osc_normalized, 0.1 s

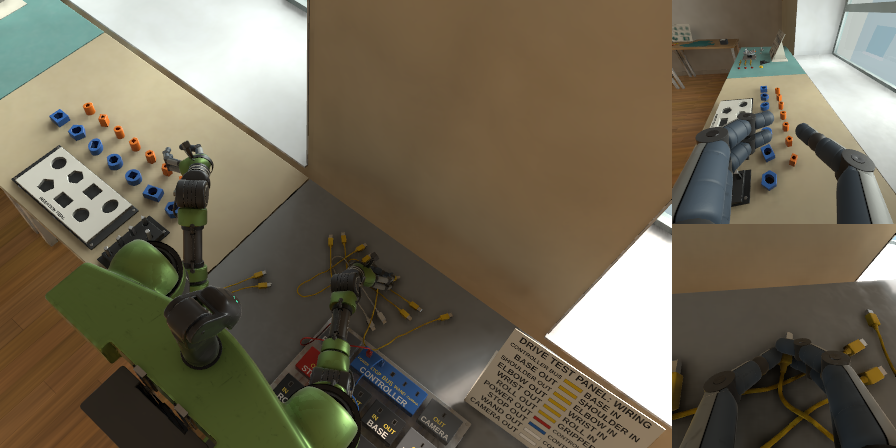R 700 -1 13, 66 -48 -57, -36 -87 33, 0, tips 0 -10 143, 12 0 143, -12 12 146. L 466 639 341, 15 92 -35, 98 -19 -8, 24, tips 0 21 145, 12 -19 146, -12 -20 147. Base. Camera -120 -361 1762, 42 30 -86, 64 -77 4

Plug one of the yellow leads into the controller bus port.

[0.028, -0.054, 0.028, 0.000, 0.000, 0.000, 1.00, 0.000, 0.000, 0.000, 0.000, -0.006, -0.006, 0.000, 0.000, 0.000, 0.000, 0.000, 0.000, 0.000, 0.000, 0.000, 0.62, 0.000, 0.000, 0.000, 0.000, 0.000, 0.000, 0.000, 0.000, 0.000, 0.000, 0.000, 0.000]
